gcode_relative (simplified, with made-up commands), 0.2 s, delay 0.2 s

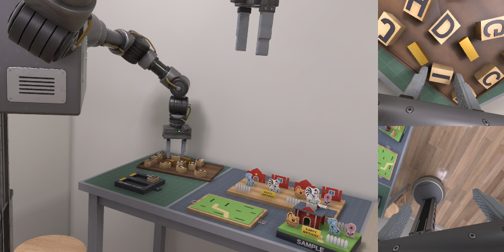R 449 -317 519, 0 0 -100, 0 -100 0, 110. L 481 556 31, 0 0 -100, -100 0 0, 48. Base. Camera 174 -1099 548, 20 95 -23, 98 -19 7

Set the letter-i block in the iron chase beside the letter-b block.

T2 G91 G1 X0.0 Y0.0 Z0.0 A0.0 B0.0 C0.0 S24.7
